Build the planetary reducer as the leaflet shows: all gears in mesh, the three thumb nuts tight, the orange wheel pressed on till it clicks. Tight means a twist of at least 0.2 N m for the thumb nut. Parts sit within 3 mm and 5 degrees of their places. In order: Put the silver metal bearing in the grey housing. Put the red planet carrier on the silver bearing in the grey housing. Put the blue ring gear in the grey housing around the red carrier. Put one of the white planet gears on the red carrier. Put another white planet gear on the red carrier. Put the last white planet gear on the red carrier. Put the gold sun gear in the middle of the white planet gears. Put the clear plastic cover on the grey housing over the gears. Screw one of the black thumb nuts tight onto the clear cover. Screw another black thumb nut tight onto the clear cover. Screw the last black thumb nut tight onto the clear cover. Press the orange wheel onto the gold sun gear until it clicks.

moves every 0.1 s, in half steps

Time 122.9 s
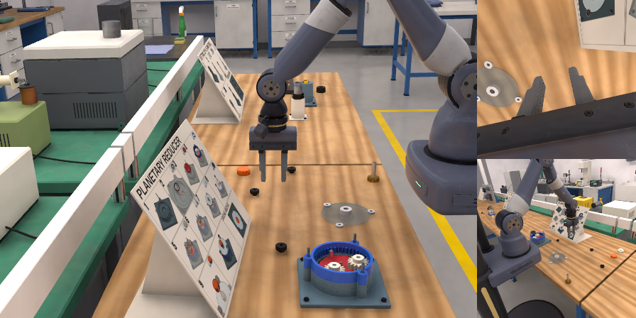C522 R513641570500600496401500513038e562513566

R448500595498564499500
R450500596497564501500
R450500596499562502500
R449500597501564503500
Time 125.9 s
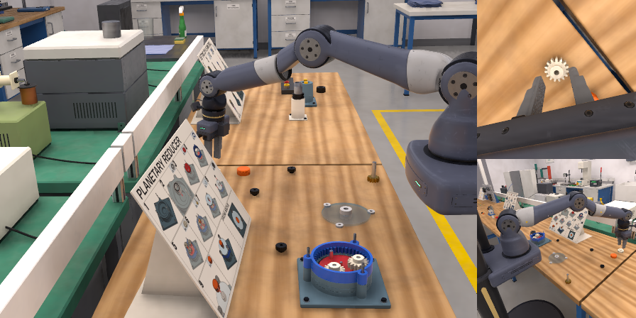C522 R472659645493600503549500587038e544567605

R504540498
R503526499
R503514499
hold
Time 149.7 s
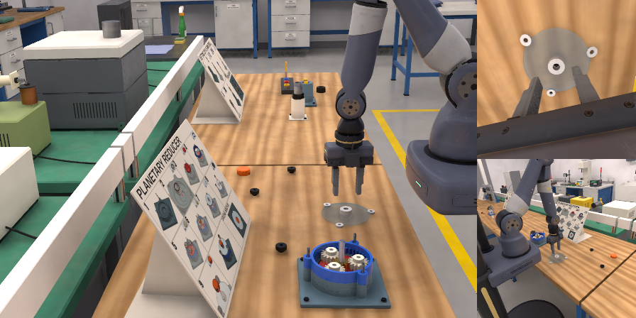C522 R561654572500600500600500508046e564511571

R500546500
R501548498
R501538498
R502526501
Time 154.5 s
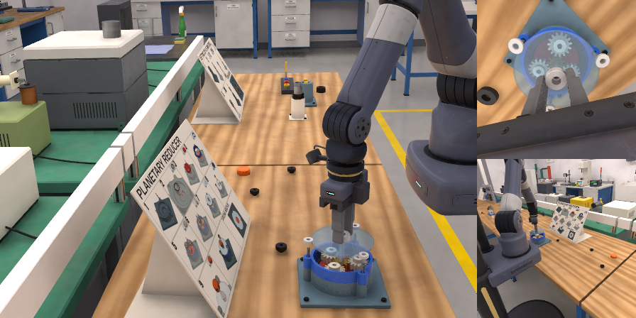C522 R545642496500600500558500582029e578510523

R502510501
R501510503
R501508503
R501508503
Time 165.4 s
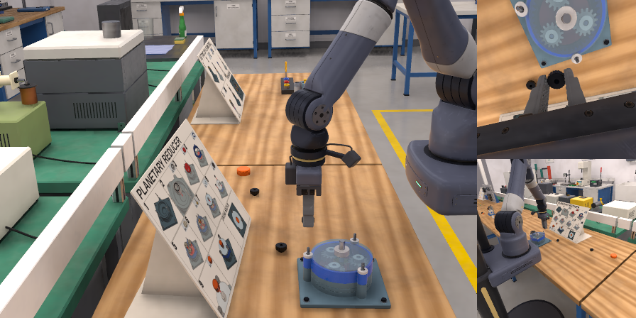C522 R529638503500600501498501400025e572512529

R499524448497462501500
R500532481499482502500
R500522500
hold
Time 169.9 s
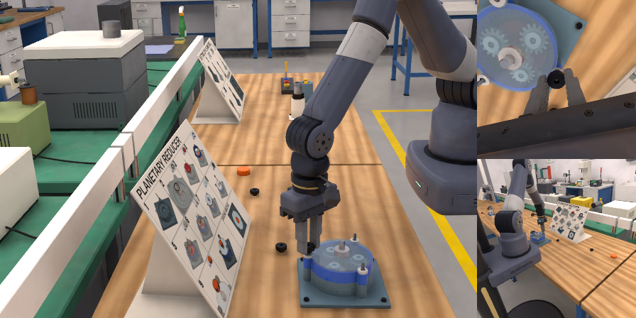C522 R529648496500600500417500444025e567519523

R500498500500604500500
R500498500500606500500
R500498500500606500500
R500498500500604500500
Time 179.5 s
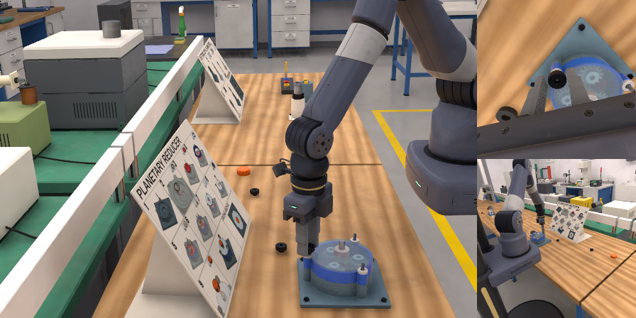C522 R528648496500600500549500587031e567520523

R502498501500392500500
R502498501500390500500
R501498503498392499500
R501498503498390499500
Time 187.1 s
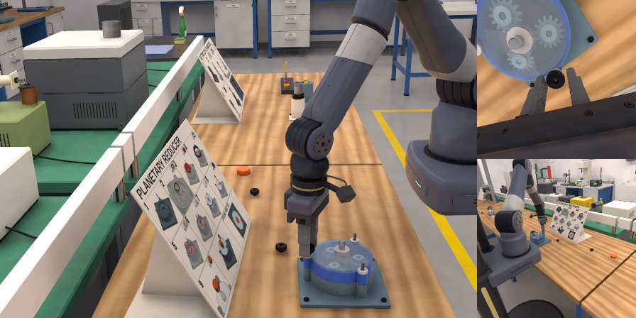C522 R529649496500600500457500409031e567520523

R501498503500390500500
R501498503498406499483
R502498501498484499500
R502498501499566502500
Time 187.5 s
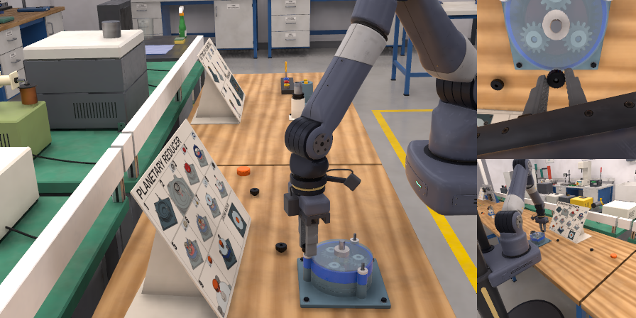C522 R528649497501600500520500402026e567520523

R502498501501602503500
R502498501500610500500
R502498501500612500500
R502498501500610500500
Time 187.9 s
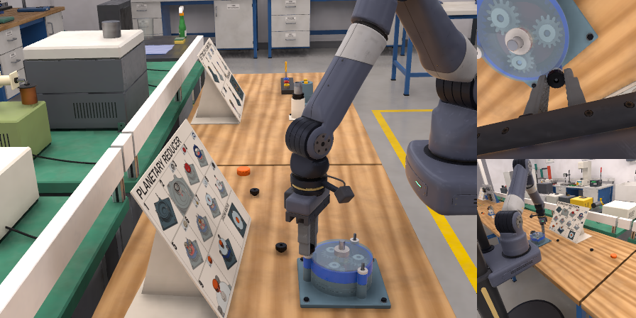C522 R528649497500600500453500412025e567520523

R502498501500610500500
R503498499500610500500
R501498498500610500500
R501498498500610500500
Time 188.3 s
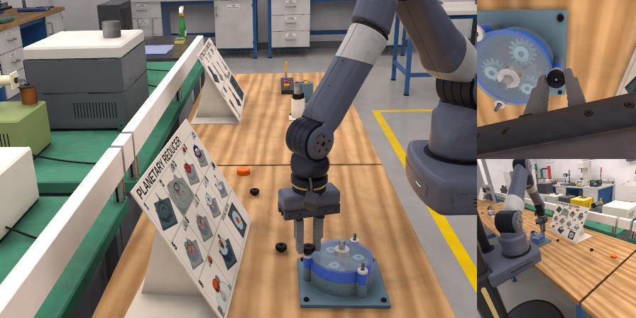C522 R529649497500600500401500486025e567520523

R501498498500610500500
R500498500500612500500
R500498500500610500500
R498498499499610502500
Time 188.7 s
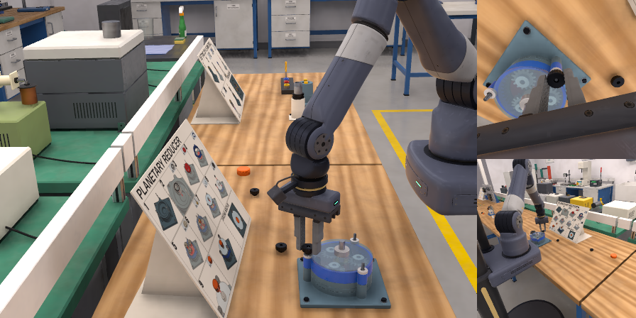C522 R529649497500600500423500563025e567520523

R498498499499610502500
R498498499499610502500
R498498499500610500500
R498498499502610501500
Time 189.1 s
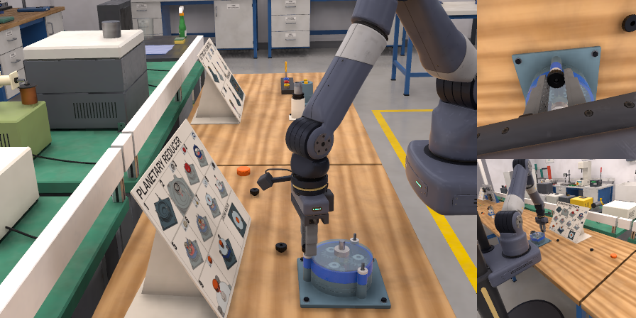C522 R529649497501600500495500600025e567520523

R497498501502610501500
R499500502501612503500
R499498502502612501500
R499498502500610500500
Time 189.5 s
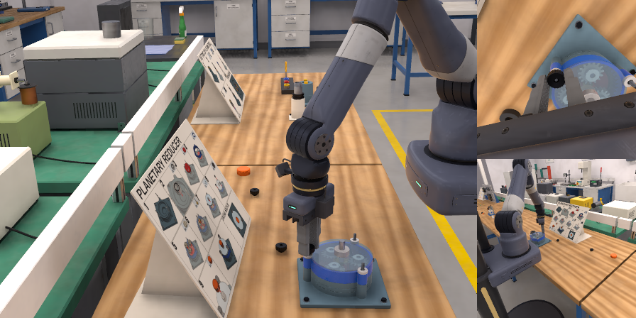C522 R529649496500600500571500571025e567520522

R499498502500608500500
R499498502500608500500
R499498502500610500500
R501498503500608500500
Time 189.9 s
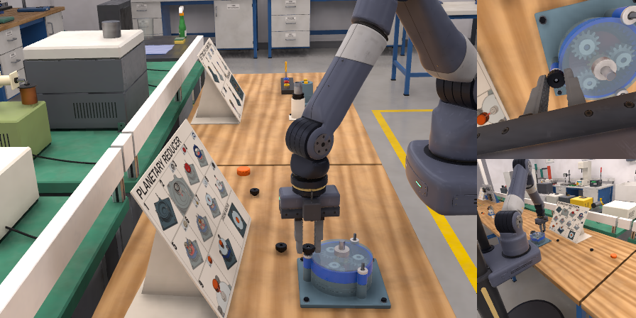C522 R529649496500600500600500495025e567520523

R501498503500608500500
R501498503500602500500
R501498503500564500500
hold
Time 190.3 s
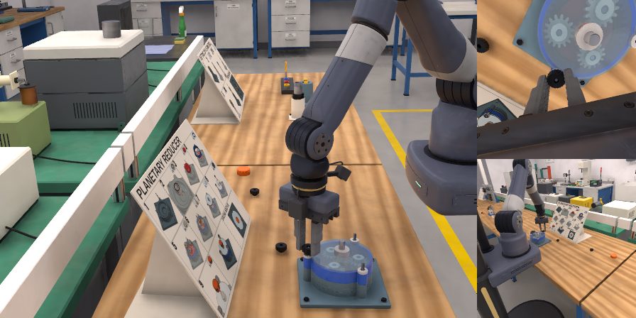C522 R529649496500600500574500433025e567520523

hold
hold
R501498503500454500514
R501498503500408500507
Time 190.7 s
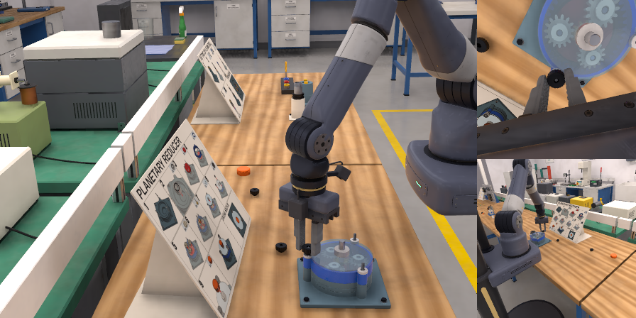C522 R528649496500600500582500443030e567520523

R502500501500392500500
R502500501500390500500
R502498501500392500500
R502498501500392500500
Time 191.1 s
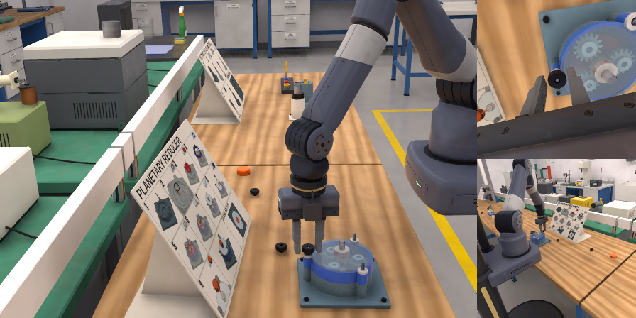C522 R528649496500600500599500512032e567520523

R502498501500390500500
R502498501500390500500
R502498504498392499500
R502498504498392499500
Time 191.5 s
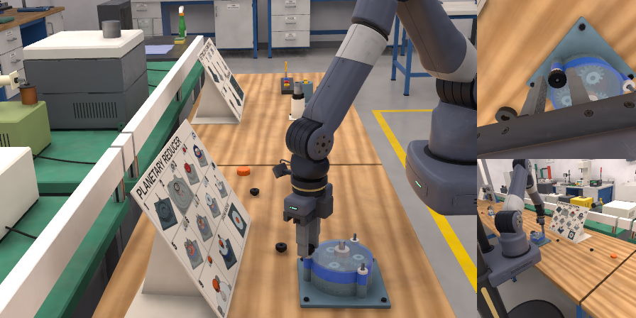C522 R529649496500600500558500582032e567520523

R501498503500392500500
R502500501500392500500
R502500501500390500500
R501498503500392500500
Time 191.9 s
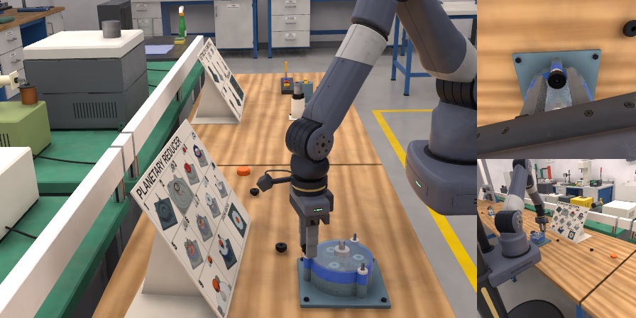C522 R529649496500600500469500595032e567520522

R501498503498392499500
R502498501498392499500
R502498501499392502500
R502498501499392502500
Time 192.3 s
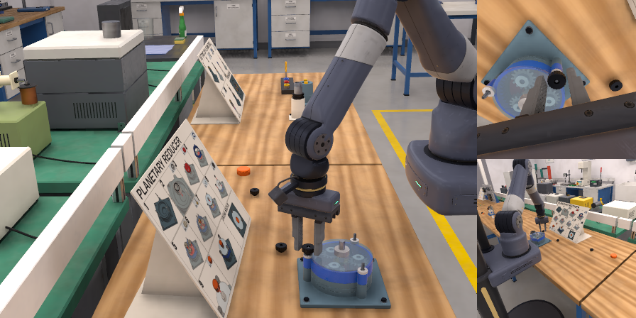C522 R529649496500600500409500541032e567520523

R501498503500392500500
R501500503500392500500
R501500503500392500500
R501498503500392500500
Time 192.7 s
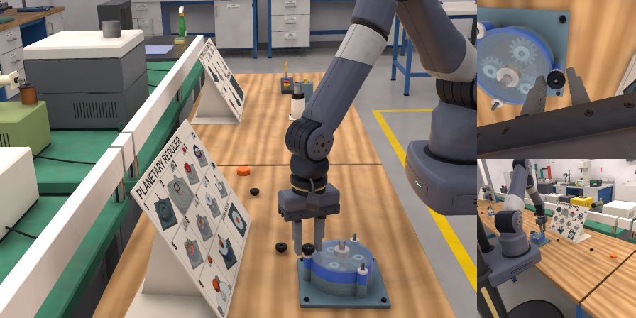C522 R529649496500600500408500461032e567520523

R502498501500390500500
R502498501500392500500
R502498501500392500500
R501498503497392501500
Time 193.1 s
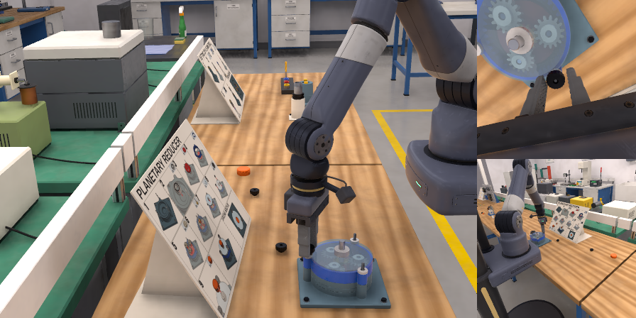C522 R529649496500600501467501406032e567520522

R501498503497392501500
R501498503500406500482
R502500501500480500500
R502500501500560500500
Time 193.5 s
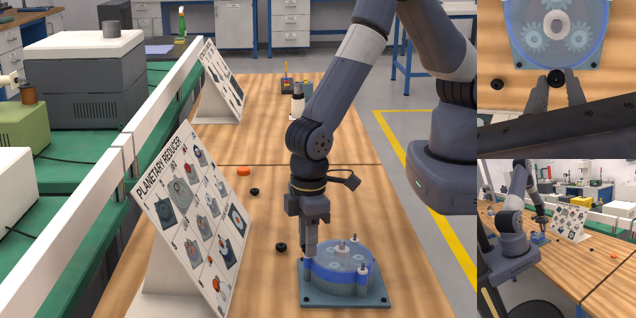C522 R528649497500600500521500402025e567520523

R502500501500598500500
R502500501500604500500
R502500501500604500500
R502500501500606500500
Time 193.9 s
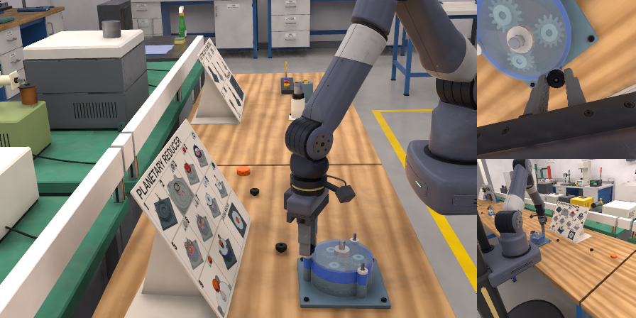C522 R528649497500600500448500414025e567520523

R502500501500606500500
R503500499500604500500
R501500498500604500500
R501500498500604500500
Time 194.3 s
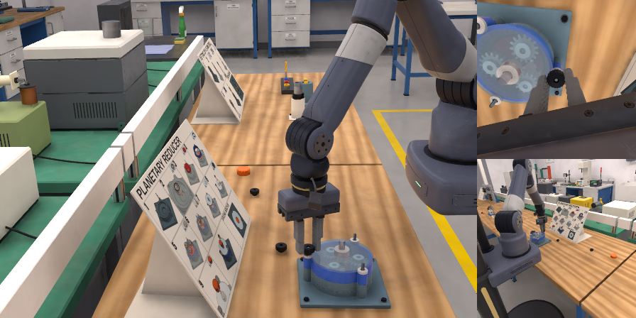C522 R529649497500600500403500476025e567520523

R501500498500606500500
R500500500500604500500
R500500500500604500500
R500500500500604500500
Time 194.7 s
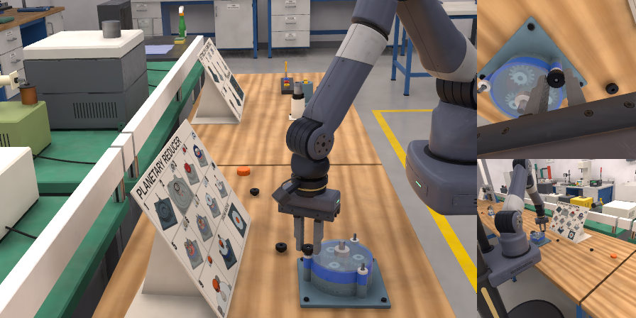C522 R529649497500600500415500552025e567520523

R498500499500604500500
R498500499500606500500
R498500499500606500500
R498500499500606500500
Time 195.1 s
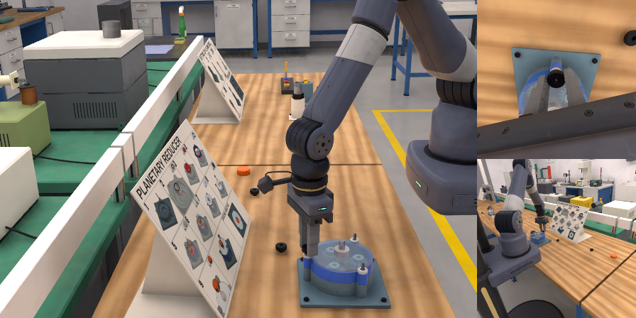C522 R529649497500600500476500597025e567520523

R498500499500606500500
R497500501502602501500
R499500502502584501500
R500500500499562502500
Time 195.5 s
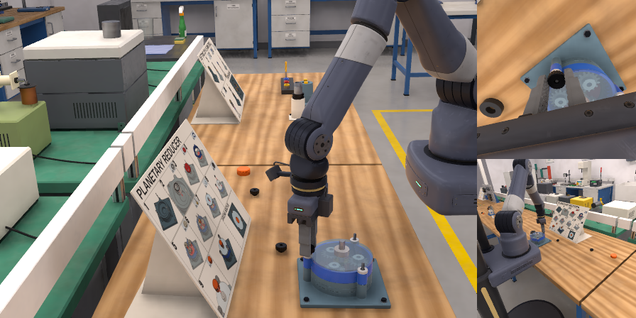C522 R529649497500600501546499589025e567520522

R502498501499538502500
R500498500500522500500
hold
hold
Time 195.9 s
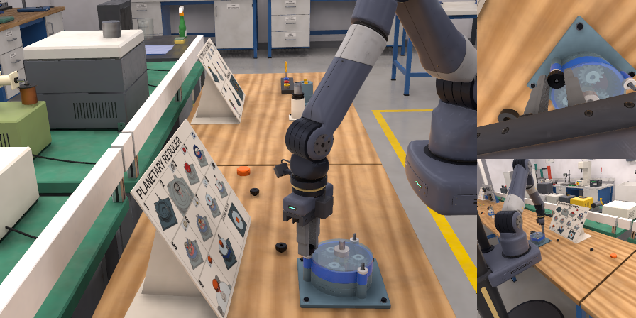C522 R529649497500600501561499579024e567520522

R500498500499502502514
R500498500499502502510
hold
hold
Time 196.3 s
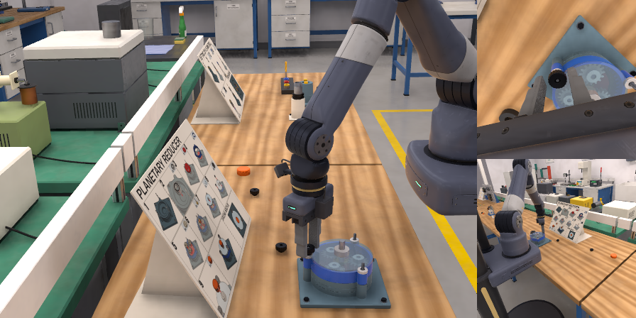C522 R528649496500600500562500579034e567520522

R502494504498500499508
R502470504
R499446509499498502500
R493444540499488502500
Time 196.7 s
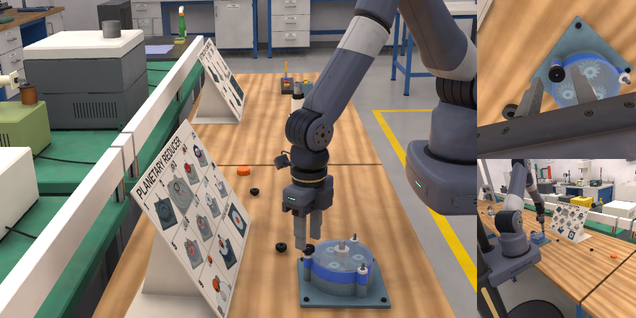C522 R528643497500600500561501579042e570516525

R484458577500478500500
R478476599500476500500
R476492607500474500500
R476500609500474500500
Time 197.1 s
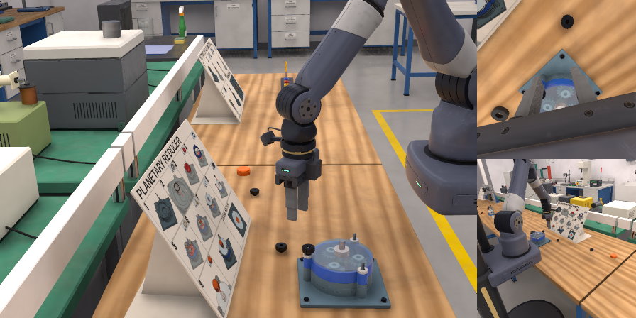C522 R525637513500600499549501587042e569511537

R475500611502474501500
R475500611502474501500
R475500608500474500500
R476500609500474500500
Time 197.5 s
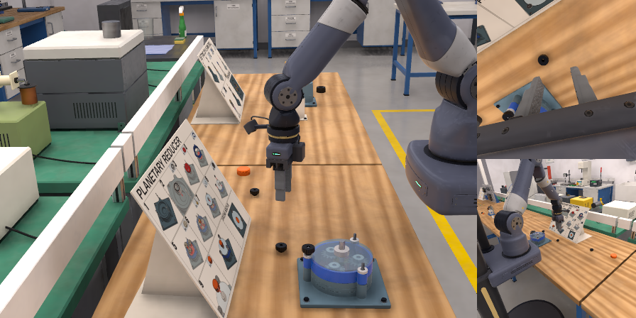C522 R519637537500600499530501595042e566510550

R476500609502474501500
R477500608502474501500
R476500609502474501500
R476498609502474501500
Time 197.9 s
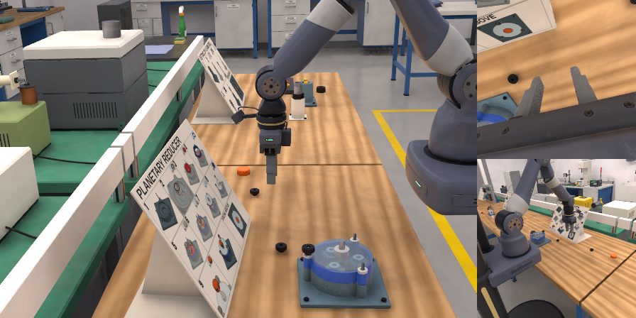C522 R513638564500600499508501600042e563511563

R476498609502474501500
R476500609500474500500
R475504608500474500500
R478520603502474501500
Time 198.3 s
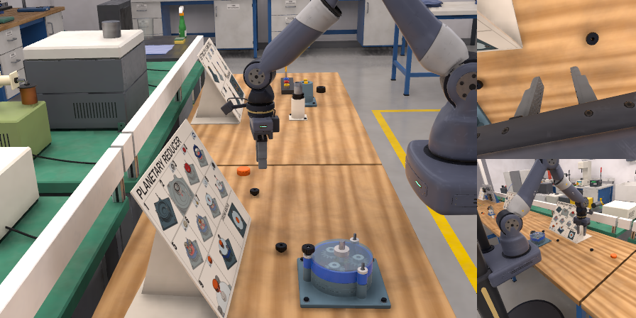C522 R508638585500600499491501600042e561516576

R480538595502474501500
R486560571502476501500
R491574546502478501500
R497564521502482501500
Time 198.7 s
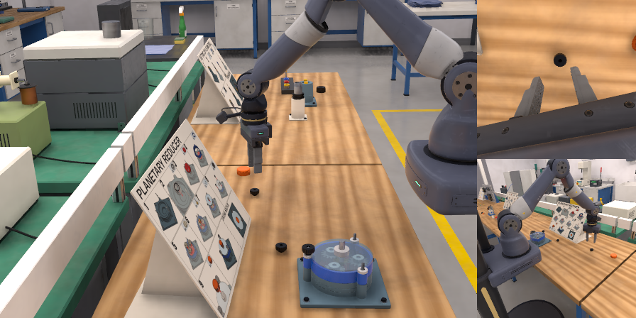C522 R504650604500600499470501595042e554527586

R498546508502488501500
R500522500
hold
R503500499
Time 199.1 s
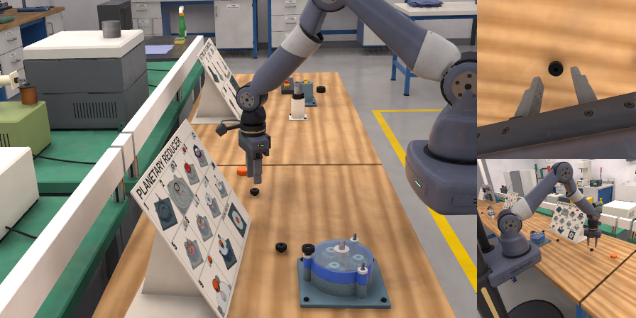C522 R503657605500600500465500594042e551531588

hold
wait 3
R501498498
hold
R503498499
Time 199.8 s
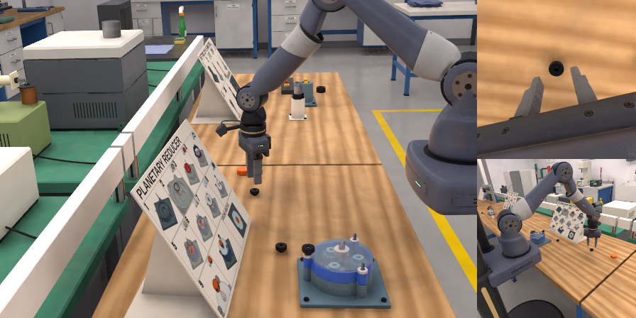C522 R503657605500600500465500594042e551531588

hold
hold
R503522499
R503542499
R501544498
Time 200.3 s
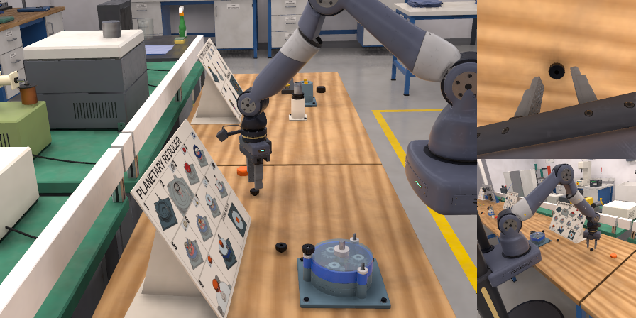C522 R504662605500600500465500594042e549534588

R501532498
R503516499
hold
R502500501
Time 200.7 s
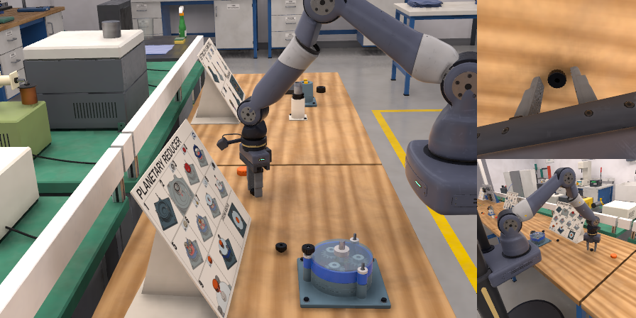C522 R504666605500600500465500594042e548538589

R502498501500498500472
hold
hold
hold
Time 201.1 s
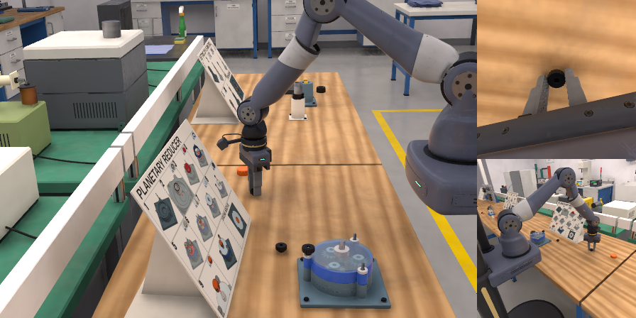C522 R504666605500600500464500593026e548538589

hold
hold
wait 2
R501472498500490500500
R503440495502476501500
